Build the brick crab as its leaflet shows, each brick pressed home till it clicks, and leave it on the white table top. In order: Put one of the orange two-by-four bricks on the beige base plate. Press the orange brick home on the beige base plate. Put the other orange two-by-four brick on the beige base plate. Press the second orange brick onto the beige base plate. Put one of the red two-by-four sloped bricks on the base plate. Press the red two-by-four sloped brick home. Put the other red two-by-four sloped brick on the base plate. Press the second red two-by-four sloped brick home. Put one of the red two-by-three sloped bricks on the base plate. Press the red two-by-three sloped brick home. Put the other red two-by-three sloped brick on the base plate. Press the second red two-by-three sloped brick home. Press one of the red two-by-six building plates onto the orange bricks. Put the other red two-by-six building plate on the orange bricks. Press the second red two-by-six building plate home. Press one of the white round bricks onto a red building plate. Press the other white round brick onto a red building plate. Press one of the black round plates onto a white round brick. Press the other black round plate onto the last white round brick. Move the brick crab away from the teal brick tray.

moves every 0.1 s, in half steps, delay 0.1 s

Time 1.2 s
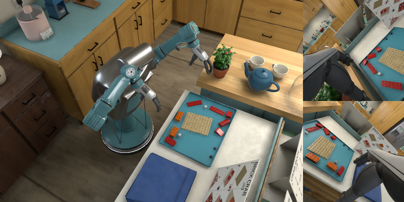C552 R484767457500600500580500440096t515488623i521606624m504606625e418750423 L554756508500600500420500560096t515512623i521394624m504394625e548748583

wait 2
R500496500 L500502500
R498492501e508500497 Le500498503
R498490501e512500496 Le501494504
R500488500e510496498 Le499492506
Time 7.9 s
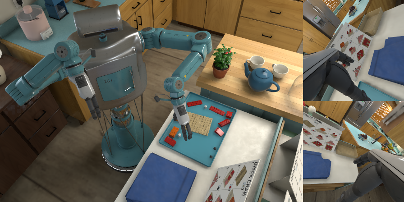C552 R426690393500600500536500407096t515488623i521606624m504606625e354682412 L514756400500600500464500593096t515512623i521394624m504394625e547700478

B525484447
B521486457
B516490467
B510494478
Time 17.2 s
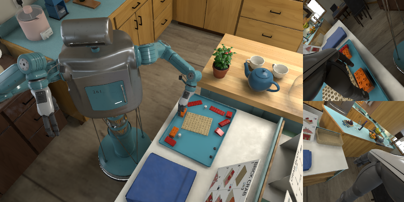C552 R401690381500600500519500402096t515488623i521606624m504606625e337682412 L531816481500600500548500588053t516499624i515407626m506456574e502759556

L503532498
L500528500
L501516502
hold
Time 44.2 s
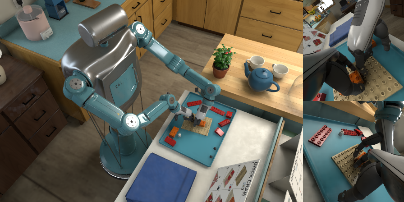C552 R532821466497600501599503487054t515500624i515593625m506543574e458756417 L549819461482598507538500593024t515480624i515426625m507457574e522767530

Lt500496500i500504500
Lt500496500i500504500
Lt500496500i500504500
Lt500501500i500504500
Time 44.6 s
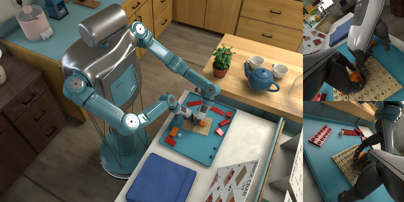C552 R532821466497600501599503487054t515500624i515594626m506543574e458756417 L549819461482598507538500593018t515476624i515431625m507457574e522767530

Li500504500
Ri502506499 Lt501490498i501508498m500500499
Lt501479494i502518494m500500497
Lt503471491i504525490
Lt502473491m500500497
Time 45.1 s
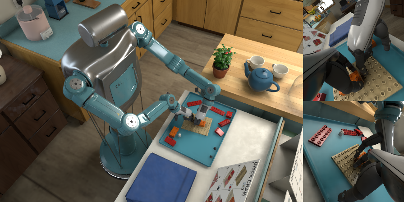C552 R532821466497600501599503487054t515500624i515594625m506543574e458756417 L549819461483598507538500593014t515474624i516434625m507457571e522767530

Ri501506499 Lm500500497
Ri501507499 Lt502473491m500500497
Li503525490m500500497
hold
L502498499m500500497
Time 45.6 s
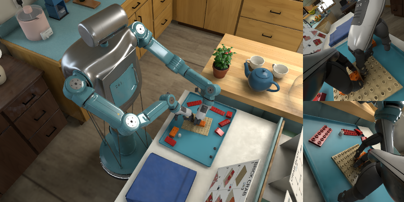C552 R532821466497600501599503487054t515500624i515594625m506543574e458756417 L549819461483598507537500593014t516474624i517434625m507456567e522767530

L503496500
L503494500m500500497
L502492499
L502488499
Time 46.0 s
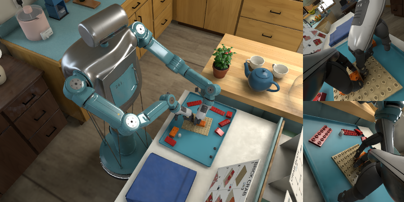C552 R532821466497600501599503487054t515500624i515594625m506543574e458756417 L549819461483598507537500593014t515474624i517434625m507456564e522767530

L502486499t503473491m500499499
L502484499
L502484499
L500486497
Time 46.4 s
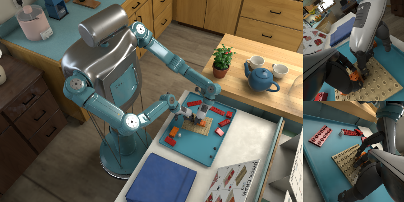C552 R532821466497600501599503487054t515500624i515594625m506543574e458756417 L550817461483598507537500593014t515474624i517434625m507455563e522766530

Ri502506499 L499490498
L499492498
L499492498
L499492498
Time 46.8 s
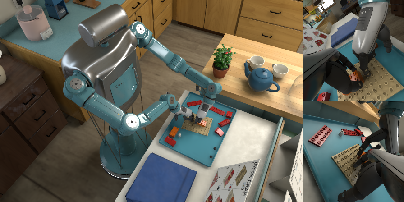C552 R532821466497600501599503487054t515500624i515594625m506543574e458756417 L550816461483598507537500593014t514474624i517434625m507455563e523766530

hold
Lt505473491i502525491
Ri501505500
hold
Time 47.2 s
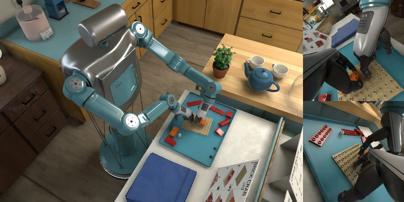C552 R532821466497600501599503487054t515500624i516595625m506543574e458756417 L550815461482598507538500593014t516474624i515434625m507455563e523766530

hold
Ri501504499
Ri501503499
R499516496
R500510497i501502499
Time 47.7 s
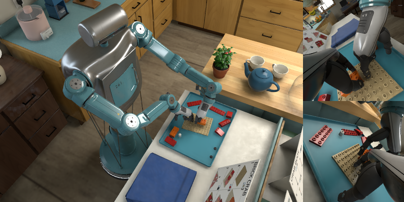C552 R532821466497600501599503487055t515500624i515596625m506543574e458756417 L550815461482598507538500593014t517474624i515434625m507455563e523766530

R502506499
R502498499i500501500 L502502499
R497484500
R494468502 Lt501473491
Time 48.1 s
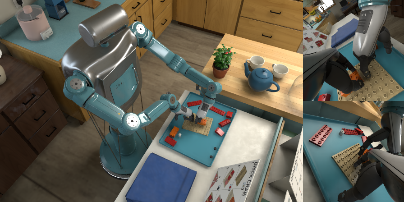C552 R532820466494600501599506487056t515500624i516597625m506543574e459754417 L550815461482598507538500593014t517474624i515434625m507455563e523766530

R481456501i500498500
R465450503i500497500
R448442500
R434440493500502500500
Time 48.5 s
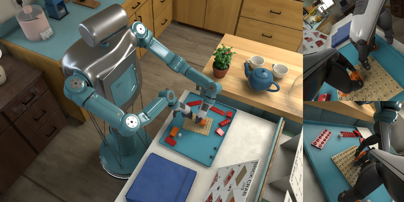C552 R526810466494600501599506487054t515500624i516595625m506543574e458751411 L550815461482598507538500593014t516474624i515434625m507455563e523766530

R426448471500508500500e468492444 L497502502499502498500
R424458448500512500500e456496438 L492502503500504497500
R424466434499516498500 L488504504499504496500
R424470426499516498500 L485504503499504496500
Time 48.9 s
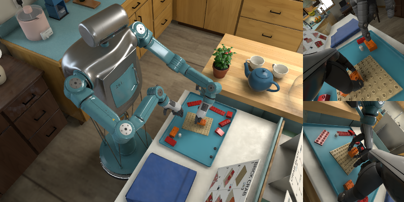C552 R511800459495600502598505481054t515500624i516595625m506543574e449749397 L549815461484598507539500592014t516474624i515434625m507455563e522767531

R424472426499516498500 L485504506498504497500
R425470425499516498500 L486504505498504497500
R424470424497518500500 L491504504498504497500
R425470425497518500500 L492504503
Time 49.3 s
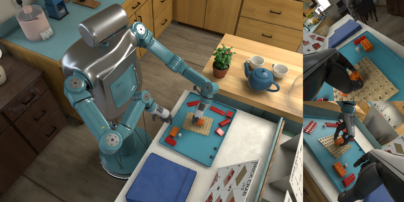C552 R495793443498600501595502469054t515500624i516595625m506543574e435745384 L546816462487599506542500591014t516474624i515434625m507455563e521769534

R432474431499516498500 L496502501500502497500
R440478439499514498500
R453482455499510498500 L500500500500500500500
R468488469499506498500 Lt501474491i505525490
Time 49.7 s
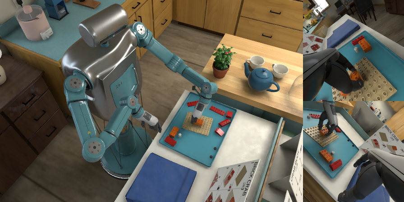C552 R481788429500600501591500459054t515500624i516595625m506543574e420741375 L546817462489599506543499590014t516474624i515434625m507455563e520769534

R486494483
hold
hold
hold
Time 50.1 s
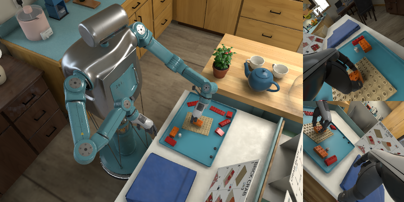C552 R479786426501600500591500458054t515500624i516595625m506543574e417740374 L546817463488599506543499590014t513474624i519434625m507455563e520769534

hold
Lt507474491
L497498500
hold
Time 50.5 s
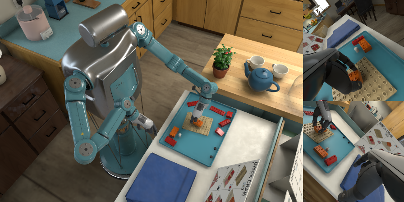C552 R479786426500600500591500458054t515500624i516595625m506543574e417740374 L546817463488599506543499590014t513474624i520434625m507455563e520769535

L498500501
hold
hold
L500500500500494500500t506475492i499523492
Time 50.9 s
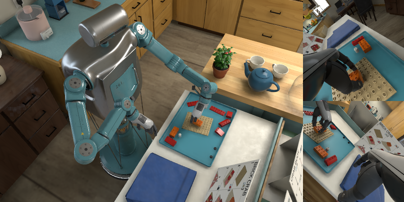C552 R479786426500600500591500458054t515500624i516595625m506543574e417740374 L545816463488599506543499590014t514474624i520434625m507455563e520769535

L503500500500488500500t507478493i499520493
L504502502500486497500t506480494i499518494
L504502502500486497500t503482495i501516495
L503502500500486497500t500483495i502515495
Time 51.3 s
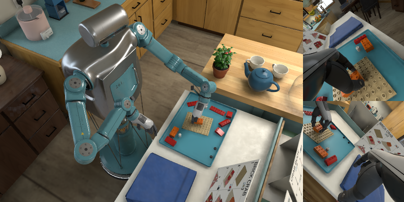C552 R479786426500600500591500458054t515500624i516595625m506543574e417740374 L546817463489599505534499594015t519474624i515434625m507455563e519771537

L503502500500486500500t499484496i502514496
L503504500500486500500t499485496i502514496
L503504500500488497500
L500506500i502514496
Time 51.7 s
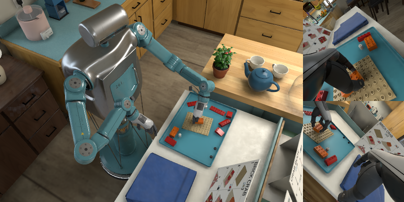C552 R479787426500600500591500458054t515500624i516595625m506543574e417740374 L546817463489599505525498597015t518474624i515433625m507455563e518772539

L500508500500498500500t499486496
L500506500i502513497
hold
Li502514496
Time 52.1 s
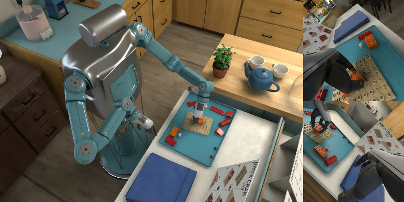C552 R479786426500600500591500458054t515500624i516595625m506543574e417740374 L546818463489599504524498597015t518474624i515433625m507455563e517773539

Lt499487497
hold
L500498500500504500500
L500496500500508500500
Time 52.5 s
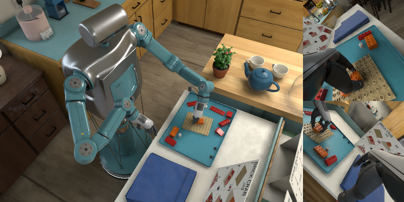C552 R479787426500600500591500458054t515500624i516595625m506543574e417740374 L546818463489599505525498597015t517474624i515433625m507455563e517772539

L500496500498512501500
L498498501498514501500
L500498500498514501500
L500500500498514501500
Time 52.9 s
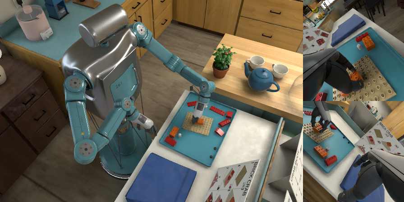C552 R479787426500600500591500458054t515500624i516595625m506543574e417740374 L546818463489599505534499594015t516474624i515433625m507455563e519771537

L499500498498516501500
L498500501498516501500
L500500500498512501500t499486496
L500502500498510501500
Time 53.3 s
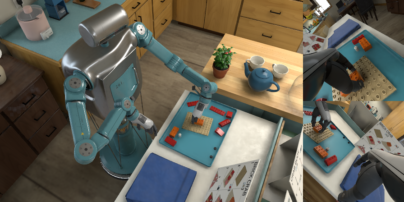C552 R479787426500600500591500458054t515500624i516595625m506543574e417740374 L546818463489599504544501590015t516474624i515433625m507455563e520769535

L500504500
L500504500
L500504500
hold
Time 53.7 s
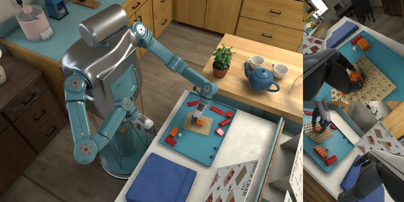C552 R479787426500600500591500458054t515500624i516595625m506543574e417740374 L546818463488599504546501589015t515474624i515433625m507455563e520769534

hold
Lt500493499i501507499
Lt500500501i500501500
Lt500501500i500499500
Lt500501500i500499500
Lt500502499i500498499
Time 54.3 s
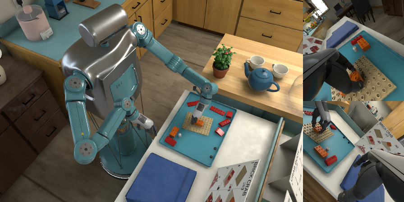C552 R479787426500600500591500458054t515500624i516595625m506543574e417740374 L546818463488599504546501589018t514476624i515432625m507455563e520769534

Lt500503500i500497500
Lt500507500i500492500m500501504
Lm500500506
Lt501504500m500500506
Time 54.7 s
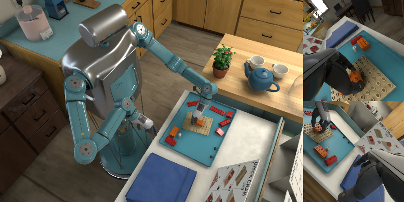C552 R479787426500600500591500458054t515500624i516595625m506543574e417740374 L546819463488599504546501589025t514481624i515426625m507456565e520769534

Lm500500506
Lm500501505
Lt500501500
Lm499500502
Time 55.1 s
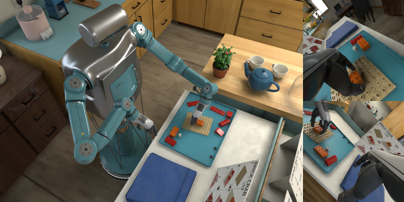C552 R479787426500600500591500458054t515500624i516595625m506543574e417740374 L546819463488599504546501589028t515483624i515423625m507457573e520769534

hold
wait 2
L505500497499500496500
L514498492498500490500
L522496489494500485500
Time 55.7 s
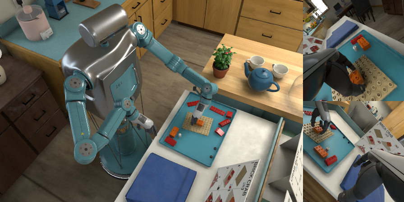C552 R479787426500600500591500458054t515500624i516595625m506543574e417740374 L548818462492600504546500589029t515484624i515423625m506457574e520769534

L524496488494498485500
L519498492495498489500
hold
L502500499499500498500
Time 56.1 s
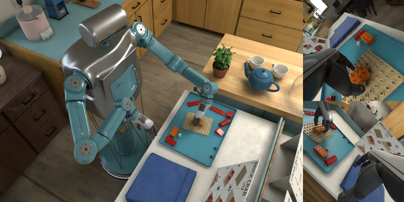C552 R479787426500600500591500458054t515500624i516595625m506543574e417740374 L552818460500600500545500589029t515484624i515423625m506457574e521769534

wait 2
Lt500495500i500505500
hold
Lt500495500i500505500
Lt500496500i500505500
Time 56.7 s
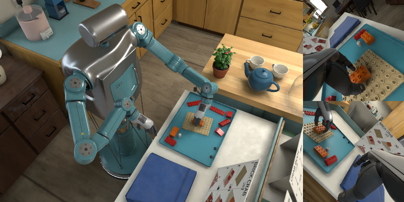C552 R479787426500600500591500458054t515500624i516595625m506543574e417740374 L552818460500600500545500589023t515480624i515426625m506457574e521769534

Lt500496500i500505500
Lt500496500i500505500
Lt500496500i500505500
Lt500496500i500505500
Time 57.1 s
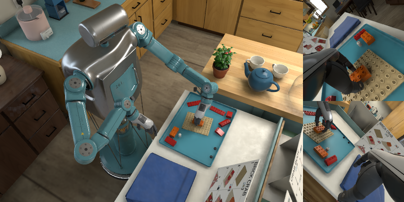C552 R479787426500600500591500458054t515500624i516595625m506543574e417740374 L552818460500600500545500589017t515476624i515431626m506457574e521769534

Lt500497499
Lt500491498i501509498m500500498
L500500500t501486496i502515495m501500497
Lt501485496m501500497
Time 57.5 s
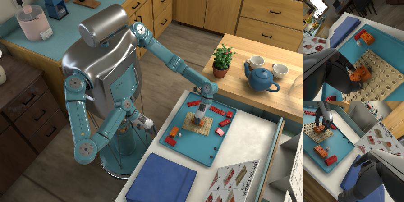C552 R479787426500600500591500458054t515500624i516595625m506543574e417740374 L552818460500600500545500589015t515475624i515433625m506457572e521769534

Lt501483496i502516495m500500497
Lm500500497
Lm500500497
Lm500500497
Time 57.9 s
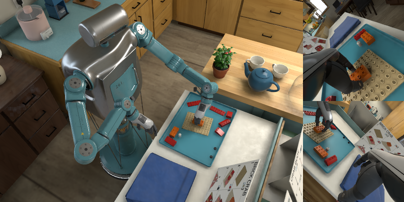C552 R479787426500600500591500458054t515500624i516595625m506543574e417740374 L552818460500600500545500589014t515474624i515433625m507456568e521769534

hold
L500498500m500500497
L500498500500496500500
L498498501500494500500
L500500503500492500500m500499498
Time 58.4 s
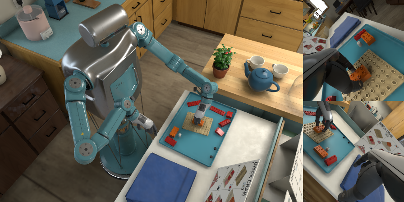C552 R479787426500600500591500458054t515500624i516595625m506543574e417740374 L551818460500600500544500590014t515474624i515433625m507456565e520769535

L500500503502492499500
L500502503502492499500
L500504503500494500500
L501504502
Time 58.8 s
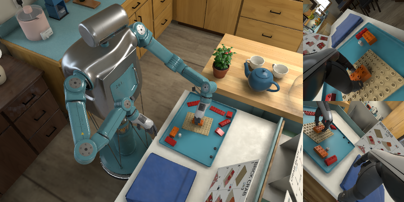C552 R479787426500600500591500458054t515500624i516595625m506543574e417740374 L551818461500600501539499592015t515474624i515433625m507455563e519770537

L500504500
hold
hold
L498506501t502481495i503518495
L498510501t502477493i504522493
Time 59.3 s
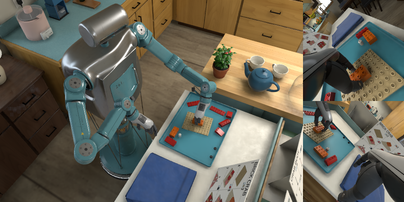C552 R479787426500600500591500458054t515500624i516595625m506543574e417740374 L551818461500600500538500593015t515474624i515433625m507455563e519770537

L498512501t502476493
L497516502
L498520504i503522492
L498522504
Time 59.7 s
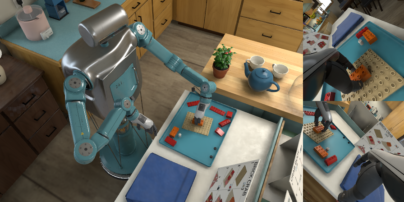C552 R479786426501600500591500458054t515500624i516595625m506543574e417740374 L551819461501600500538500593014t515474624i516434625m507455563e519771537

L498522504
L498522504
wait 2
L498516504t501488497i502511497
L500510503t500499500i500500501
R502500499 L498504501t500501500i500499500
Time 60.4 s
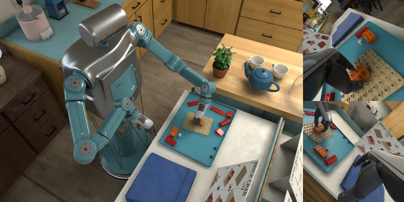C552 R479787426501600500591500458054t515500624i516595625m506543574e417740374 L551819461501600500538500593015t515475624i515434625m507455563e519771537

L500498500t500502500i500499500
L500494500t500502500i500499499
L500492500t500502500i500498500
L502482499t500507500i500492500m500501504
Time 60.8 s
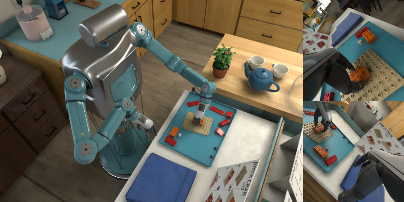C552 R479786426500600500591500458054t515500624i516595625m506543574e417740374 L551819461500600500538499592019t515477624i515431625m507455563e519771537

L499472496m500500506
L493476480m500500506
L486488466m500500506
L486500466m500501505
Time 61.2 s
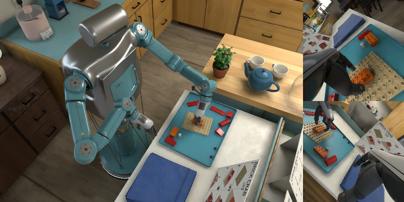C552 R479786426500600500591500458054t515500624i516595625m506543574e417740374 L550814458500600500538500593029t515483624i515424625m507456569e520770535

L490508475m500500504
L495512489i500499500
L496516498
L497522502t500498500
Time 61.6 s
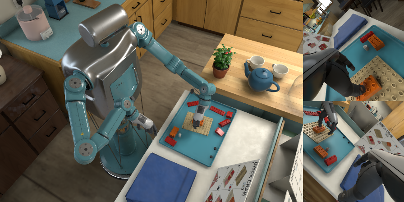C552 R479786426501600500591500458054t515500624i516595625m506543574e417740374 L549815454501600500538499593031t515486624i515423625m507456574e519769532

L496528505t501497500
L496532505t502496500
L497536507t502495500
L497536507498500504500t503494500
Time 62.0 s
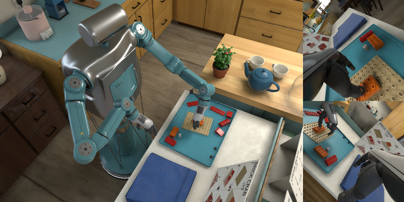C552 R478786427501600500591499458054t515500624i516595625m506543574e417740374 L548815454502600501538498593032t514486624i515423625m507456574e519770532

L497532507
L498524504t503494501
L498516501
L500506500t504494501
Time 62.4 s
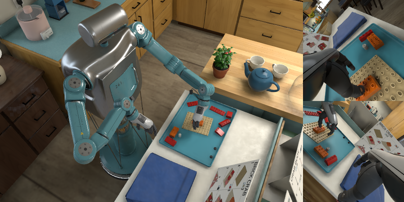C552 R478787426501600500591500458054t515500624i516595625m506543574e417740374 L549816454502600502537498593031t514485624i515423625m507456574e519770532

L502496499
L500488497
L499484498t501498500
L498488501t499503500
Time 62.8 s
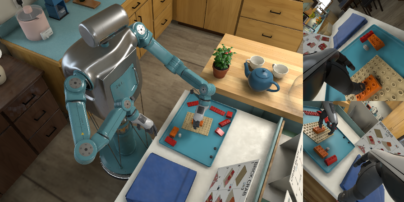C552 R479787426500600500591500458054t515500624i516595625m506543574e417740374 L549814454500600501538499593026t517480625i515423625m507456574e520769532

Lt498504500
hold
hold
hold
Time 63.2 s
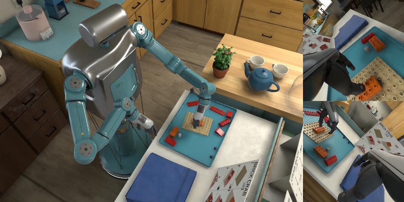C552 R479786426500600500591500458054t515500624i516595625m506543574e417740374 L548813454500600500538500593029t515484625i515423625m507456574e520769532

L501500502
L502500503 B500500498
L503500505500498500500 B500500497
L503500508 B500500496
L502500510500498500500 B500500495
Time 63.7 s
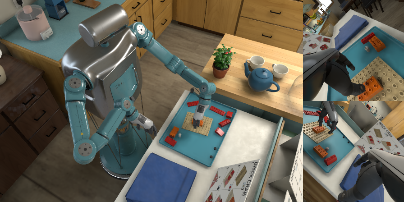C552 R478786426500600500590500457054t515500624i516595625m506543574e416740374 L549813454500600500538500593029t515484625i515423625m507456574e520769533

L504500512500496500500 B500500493
L506502515 B500500492
L507502517500496500500 B500500491
L507500517500496500500 B500500491
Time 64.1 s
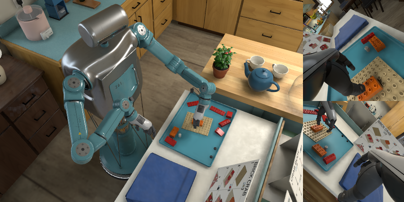C552 R476786425500600500589500455054t515500624i516595625m506543574e413740374 L549813454500600500538500593029t515484625i515423625m507456574e521770533

L507500520500496500500 B500500490
L509500523500496500500 B500500488
L507500524500494500500 B500499487
L508500526500494500500 B500499486
